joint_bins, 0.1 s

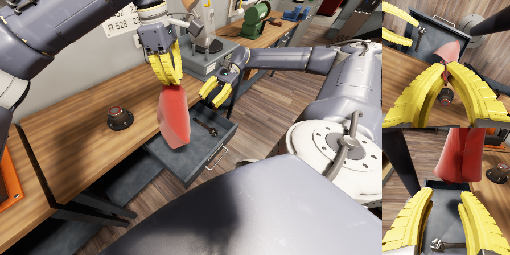R joints 88 84 -102 104 -53 86 -122, 413 -377 1068, -13 88 -45, 99 14 0, 54. L joints 97 -10 -68 87 149 -129 -171, 411 -221 1228, -13 -12 -98, -66 75 0, 3. Camera 80 -44 1477, 49 -36 -79, -59 -81 0

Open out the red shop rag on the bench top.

137 117 119 120 123 141 116 124 126 126 130 126 131 121 125 14
